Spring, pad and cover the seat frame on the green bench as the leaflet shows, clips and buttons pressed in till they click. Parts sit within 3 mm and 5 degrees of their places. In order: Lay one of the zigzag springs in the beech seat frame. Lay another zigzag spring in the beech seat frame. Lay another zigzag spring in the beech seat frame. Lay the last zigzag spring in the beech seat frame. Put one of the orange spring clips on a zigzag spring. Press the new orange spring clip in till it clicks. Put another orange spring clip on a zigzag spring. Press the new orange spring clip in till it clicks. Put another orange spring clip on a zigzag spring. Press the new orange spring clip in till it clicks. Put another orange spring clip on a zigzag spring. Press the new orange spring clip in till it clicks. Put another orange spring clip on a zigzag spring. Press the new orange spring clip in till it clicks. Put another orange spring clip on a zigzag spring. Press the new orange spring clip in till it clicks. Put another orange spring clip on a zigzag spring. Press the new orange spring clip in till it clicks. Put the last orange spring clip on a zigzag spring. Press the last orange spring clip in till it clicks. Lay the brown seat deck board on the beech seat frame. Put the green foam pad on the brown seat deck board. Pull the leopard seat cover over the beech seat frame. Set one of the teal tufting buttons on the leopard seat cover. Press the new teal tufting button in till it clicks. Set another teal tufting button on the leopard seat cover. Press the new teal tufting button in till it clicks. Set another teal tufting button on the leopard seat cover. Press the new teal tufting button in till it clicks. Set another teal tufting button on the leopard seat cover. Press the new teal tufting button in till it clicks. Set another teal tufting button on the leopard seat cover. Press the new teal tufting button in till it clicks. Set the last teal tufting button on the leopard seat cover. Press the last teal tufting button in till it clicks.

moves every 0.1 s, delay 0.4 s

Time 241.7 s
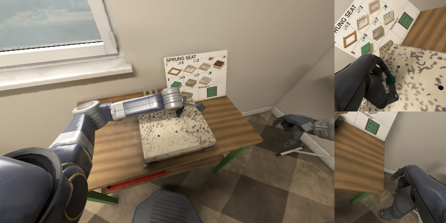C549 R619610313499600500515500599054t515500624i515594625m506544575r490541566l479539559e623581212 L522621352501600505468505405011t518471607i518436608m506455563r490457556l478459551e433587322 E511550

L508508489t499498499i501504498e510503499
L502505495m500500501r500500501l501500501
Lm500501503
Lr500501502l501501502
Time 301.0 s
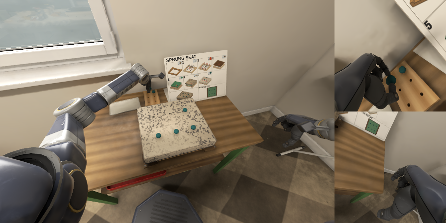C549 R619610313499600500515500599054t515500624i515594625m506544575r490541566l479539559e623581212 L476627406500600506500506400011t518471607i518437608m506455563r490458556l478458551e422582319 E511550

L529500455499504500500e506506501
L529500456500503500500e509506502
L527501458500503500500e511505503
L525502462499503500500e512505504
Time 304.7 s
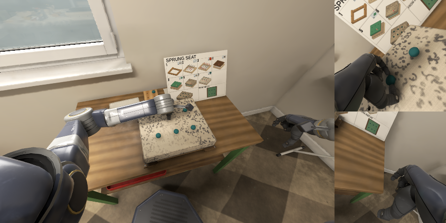C549 R619610313499600500515500599054t515500624i515594625m506544575r490541566l479539559e623581212 L506631359500600504489504401017t518475607i517433609m506455563r490457556l478458551e426591317 E511550

L500494510m500501504
L500497512r500500503l500500502
L500500509l500500501
L499502504m500500501r500500502
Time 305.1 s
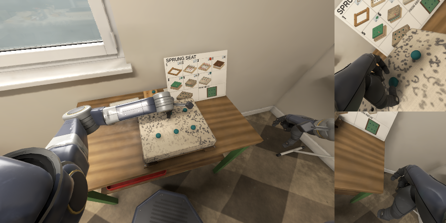C549 R619610313499600500515500599054t515500624i515594625m506544575r490541566l479539559e623581212 L507628360501600505488505401019t517477607i517430608m506456571r490459561l478460556e425589318 E511550

L499506501r500501501
L499509500r500501501
L499511499
L499514499
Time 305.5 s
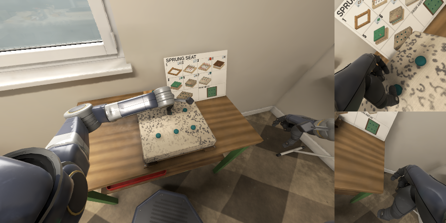C549 R619610313499600500515500599054t515500624i515594625m506544575r490541566l479539559e623581212 L507627364500600505489505401018t517476607i517430608m506457574r490459564l479461559e427588319 E511550

L498517500t501501502
L498518501t502502503
L498518502
L498516502t503504505e499502499
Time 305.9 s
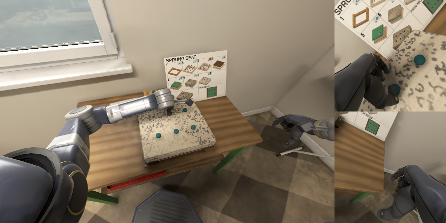C549 R619610313499600500515500599054t515500624i515594625m506544575r490541566l479539559e623581213 L507629365501600505489505401017t516475604i517430608m506457574r490460566l479461559e427590319 E511550

L498509502t503505506
L498500502
L498494500t503505506
L499491496t503505505
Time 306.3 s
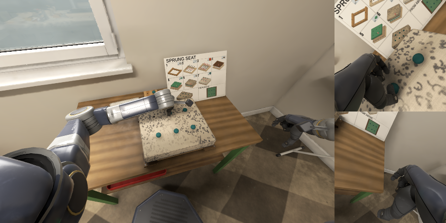C549 R619610314499600500515500599054t515500624i515594625m506544575r490541566l479539559e624581214 L508630365501600505488505401015t515473602i517430608m506457574r490460566l479461559e427591320 E511550

L498491489
L498495486t499499499
L498502487t498497497
L498506491
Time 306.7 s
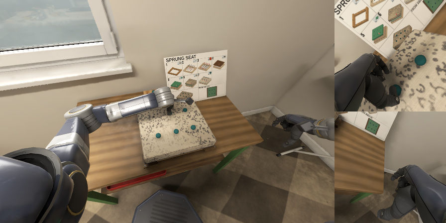C549 R619610313499600500515500599054t515500624i515594625m506544575r490541566l479539559e623581212 L507628364500600504489504401020t518478608i517430608m506457574r490460566l479461559e427588318 E511550

L499510495e498503498
L499512498e499503498
L499508499
hold
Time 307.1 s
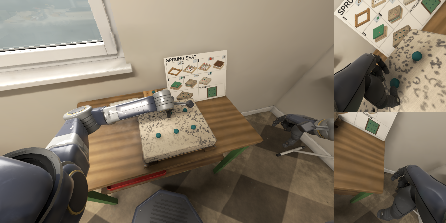C549 R619610313499600500515500599054t515500624i515594625m506544575r490541566l479539559e623581212 L506627359500600505489505401020t518478607i517430608m506457574r490460566l479461559e426589318 E511550

hold
hold
L499500500t500496500i501505500
hold
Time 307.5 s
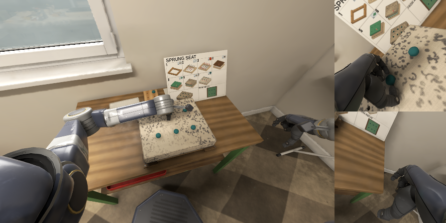C549 R619610313499600500515500599054t515500624i515594625m506544575r490541566l479539559e623581212 L506631359500600505489505401019t517477607i517430608m506457574r490460566l479461559e425591317 E511550

Lt500496500i501505500
Lt500497500i500505500
Li499500500
Lt500498500i500499500
Lt500501499i501503499
Lt500499498i501506498m500500498r500500498l500500499
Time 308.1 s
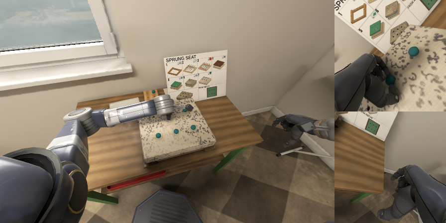C549 R619610313499600500515500599054t515500624i515594625m506544575r490541566l479539559e623581212 L506631359500600505489505401014t517474607i518434608m506457574r490460566l479461559e425591317 E511550

Lt500496498i501508497m500500497r500500497l500500497
Lm500500497l501500497
L499499498t501495498i501507497m500500497r500500497
L499498498m500500497r500500497l501499498
L499497499m500500497l500500498
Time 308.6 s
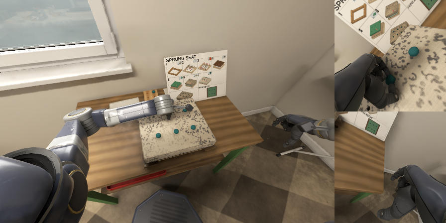C549 R619610313499600500515500599054t515500624i515594625m506544575r490541566l479539559e623581212 L506631359500600505489505401011t517472606i518436608m506457574r490460565l479461559e425591317 E511550

L499496499m500500497r500500497l500500498
Lm500500497l500500498
Lt500496498m500500497r500499497l500499498
hold
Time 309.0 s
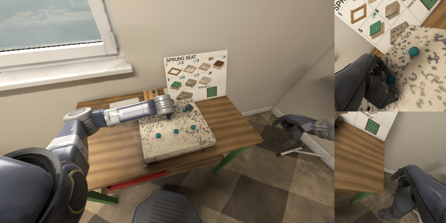C549 R619610313499600500515500599054t515500624i515594625m506544575r490541566l479539559e623581212 L506631359500600505489505401010t517471606i518436608m506456570r490460561l479460556e425591317 E511550

Lm500499497l500499498
Lr499499499
L500499499t500498499i501504498m500500499r500499500l500500499
L500500499t500500499i500499500m500501502r500500501l500500501
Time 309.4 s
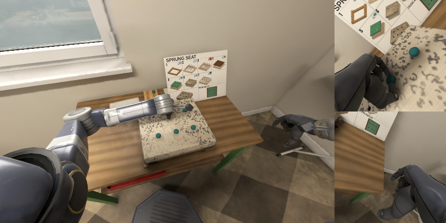C549 R619610313499600500515500599054t515500624i515594625m506544575r490541566l479539559e623581212 L506631359500600505489505401010t518471606i518436608m507456566r491460558l479460553e425591317 E511550

L499501499t500502500i500498500
L499502499t500503500i500497500r500501500
L499502499t499505500i499496500
Li499495500m500500502r500500502l500500502
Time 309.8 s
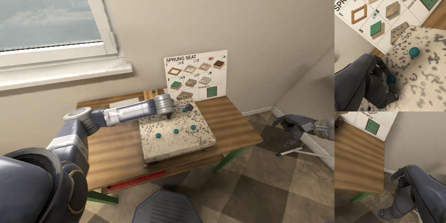C549 R619610313499600500515500599054t515500624i515594625m506544575r490541566l479539559e623581212 L506631359500600505489505401010t518471607i518436608m507456563r490459557l478459551e425591317 E511550

L499497499m500500505r500500502l500500503
L499492499m500500506r499499504l501502505
L497485504i500500499m500500506r500500503l500501503
L492479512
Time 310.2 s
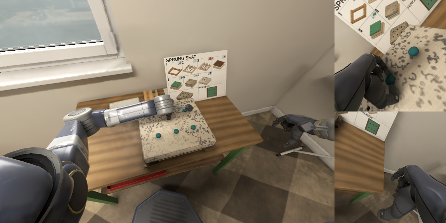C549 R619610313499600500515500599054t515500624i515594625m506544575r490541566l479539559e623581212 L506631359500600505489505401016t517475606i517432608m507457565r491460558l478459552e425591317 E511550

L486481525500499500500m500500502r500500502l500500502e494486504
L481490538500498500500m500500501e493487503
L478497546500498500500r500500502e495492501
L477500549500498500500r500500502l501500501e498493502
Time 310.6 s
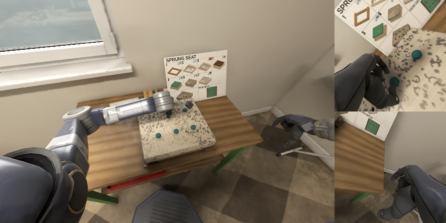C549 R619610313499600500515500599054t515500624i515594625m506544575r490541566l479539559e623581212 L506627360500600505489505401018t517476606i517430608m507457572r490459562l478460557e425590317 E511550

L478500548501498500500r500500502e500492503
L479501545501498500500e504494504
L481503540501498500500e507495505
L483507534501498499500l500501500
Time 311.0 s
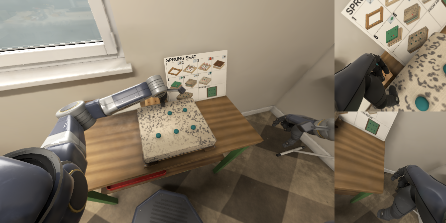C549 R619610313499600500515500599054t515500624i515594625m506544575r490541566l479539559e623581212 L498623378500600504491504400018t517476606i517430607m507457574r490459564l478460559e423585319 E511550

L486510529501498499500
L488512525
L489513523501499500500
L490514522501498500500
